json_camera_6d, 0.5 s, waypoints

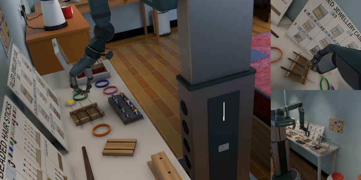R -194 1 1128, 11 88 47, -95 23 -21, 8, tips 15 36 124, 24 59 125, 7 59 125. Base. Camera 615, -14 -87 -47
{"arm": {"position": [-0.194, 0.001, 1.128], "rotation": [0.292, 0.425, -0.857, -0.950, 0.229, -0.211], "gripper": 0.008, "thumb": [0.015, 0.036, 0.124], "index": [0.024, 0.059, 0.125], "middle": [0.007, 0.059, 0.125]}, "base": [0.000, 0.000, 0.000]}

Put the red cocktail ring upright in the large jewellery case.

{"arm": {"position": [-0.195, -0.001, 1.132], "rotation": [0.291, 0.418, -0.861, -0.951, 0.224, -0.213], "gripper": 0.005, "thumb": [0.015, 0.039, 0.123], "index": [0.023, 0.059, 0.125], "middle": [0.006, 0.057, 0.124]}, "base": [0.115, -0.010, -0.175]}
